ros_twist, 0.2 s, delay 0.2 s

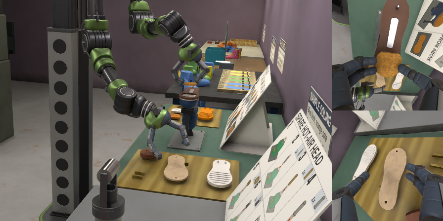R 466 -547 842, 57 -49 -67, -82 -44 -37, 81, tips 0 -50 146, 12 48 147, -12 48 147. L 474 -258 1000, 6 -4 -100, 99 9 6, 40, tips 0 29 129, 12 -28 131, -12 -29 131. Base. Camera 655 -1740 1305, -17 95 -27, 98 19 5

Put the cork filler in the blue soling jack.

right_twist: {linear: {x: 0.000, y: 0.000, z: 0.000}, angular: {x: 0.00, y: 0.00, z: 0.00}}
right_gripper: {position: 0.081}
right_thumb: {thumb_x: 0.000, thumb_y: 0.000, thumb_z: 0.000}
right_index: {index_x: 0.000, index_y: 0.000, index_z: 0.000}
right_middle: {middle_x: 0.000, middle_y: 0.000, middle_z: 0.000}
left_twist: {linear: {x: 0.000, y: -0.006, z: -0.013}, angular: {x: 0.01, y: -0.01, z: -0.02}}
left_gripper: {position: 0.025}
left_thumb: {thumb_x: 0.000, thumb_y: 0.000, thumb_z: 0.000}
left_index: {index_x: 0.000, index_y: 0.000, index_z: 0.000}
left_middle: {middle_x: 0.000, middle_y: 0.000, middle_z: 0.000}
cmd_vel: {linear: {x: 0.000, y: 0.000}, angular: {z: 0.00}}
